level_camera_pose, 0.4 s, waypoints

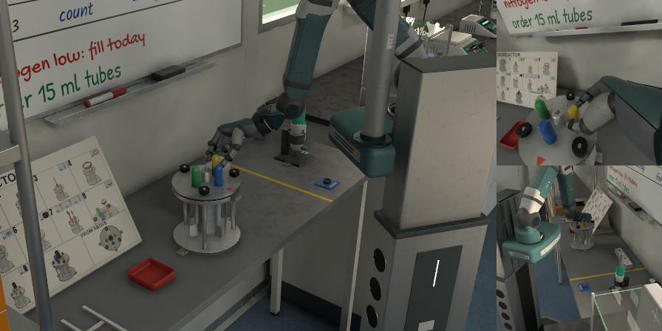R -64 742 1506, -45 71 -54, -77 0 64, 18, tips 16 23 125, 16 69 126, 7 44 68. Base. Camera 956, 1 45 89, 100 -2 0
R484686626455571446423500564018t500500500i500500500m500500500 B500500500

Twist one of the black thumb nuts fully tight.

R484684626455571446423500564018i499501500m499499505
